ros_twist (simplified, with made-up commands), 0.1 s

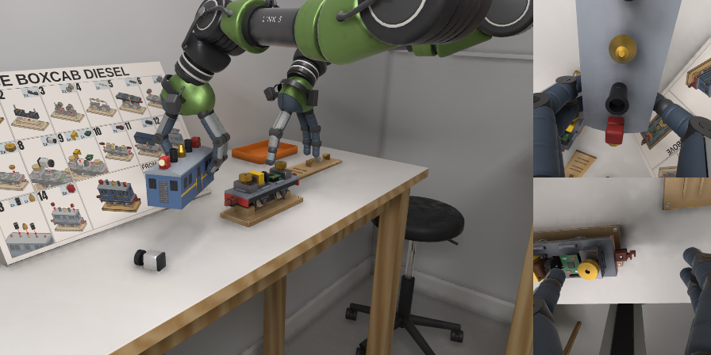R 554 -89 95, 0 8 -100, -2 -100 -8, 126, tips 0 -72 145, 12 71 147, -12 71 147. L 599 147 117, -4 -1 -100, 91 41 -4, 49, tips 0 31 144, 12 -36 147, -12 -36 146. Base. Camera 26 689 351, 58 -76 -31, -79 -61 2

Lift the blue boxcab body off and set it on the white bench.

right_twist: {linear: {x: 0.000, y: 0.000, z: 0.000}, angular: {x: 0.00, y: 0.00, z: 0.00}}
right_gripper: {position: 0.126}
right_thumb: {thumb_x: 0.000, thumb_y: 0.000, thumb_z: 0.000}
right_index: {index_x: 0.000, index_y: 0.000, index_z: 0.000}
right_middle: {middle_x: 0.000, middle_y: 0.000, middle_z: 0.000}
left_twist: {linear: {x: 0.062, y: 0.254, z: -0.072}, angular: {x: -0.05, y: -0.02, z: 0.53}}
left_gripper: {position: 0.034}
left_thumb: {thumb_x: 0.000, thumb_y: 0.000, thumb_z: 0.000}
left_index: {index_x: 0.000, index_y: 0.000, index_z: 0.000}
left_middle: {middle_x: 0.000, middle_y: 0.000, middle_z: 0.000}
cmd_vel: {linear: {x: 0.000, y: 0.000}, angular: {z: 0.00}}
